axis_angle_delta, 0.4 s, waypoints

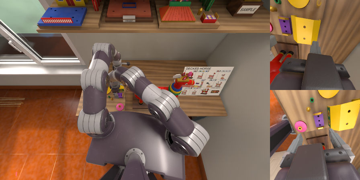R 363 221 172, 0 -1 -100, 99 13 0, 94. L 542 248 167, 0 0 -100, 99 14 0, 0. Base. Camera 7 14 958, 45 8 -89, 17 -99 0

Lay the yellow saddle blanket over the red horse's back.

right position: 0.7 1.1 -3.4; rotation: 0.23 -0.15 0.96 2.1
left position: 2.7 1.6 -2.9; rotation: 0.24 -0.16 0.96 2.1; gripper: 0.0
base: 0.0 0.0 0.0
